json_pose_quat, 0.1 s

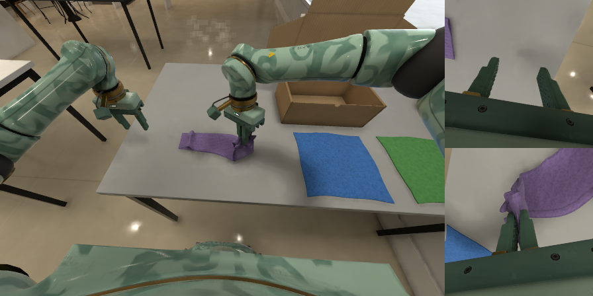R 464 -48 97, -16 -12 -98, 69 69 -20, 6. L 505 318 93, 0 -1 -100, 2 100 -1, 56. Base. Head 3 56. Camera 174 4 473, 56 3 -83, 5 -100 0
{"right": {"position": [0.464, -0.048, 0.097], "rotation": [0.053, -0.382, -0.919, 0.087], "gripper": 0.006}, "left": {"position": [0.505, 0.318, 0.093], "rotation": [0.001, 0.010, 1.000, -0.005], "gripper": 0.056}, "base": [0.000, 0.000, 0.000], "head": [0.052, 0.980]}

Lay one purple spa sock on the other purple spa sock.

{"right": {"position": [0.466, -0.045, 0.097], "rotation": [0.053, -0.378, -0.919, 0.097], "gripper": 0.007}, "left": {"rotation": [0.001, 0.010, 1.000, -0.004]}}
